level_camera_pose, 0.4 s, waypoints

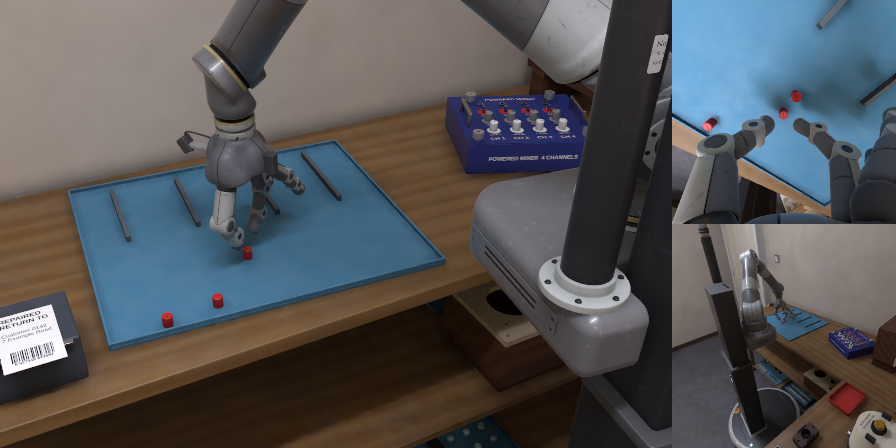R -142 685 1036, 2 100 4, 44 -4 90, 25, tips 0 -25 176, 30 124 157, 0 23 178, -30 124 157. Base. Camera 1549, 0 55 84, 100 0 0
R464671509502600504544496590025t500500500i500500500m500500500r500500500 B500500500

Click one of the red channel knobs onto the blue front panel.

R464679510502600504544496590019t500502500i500501500m500498500
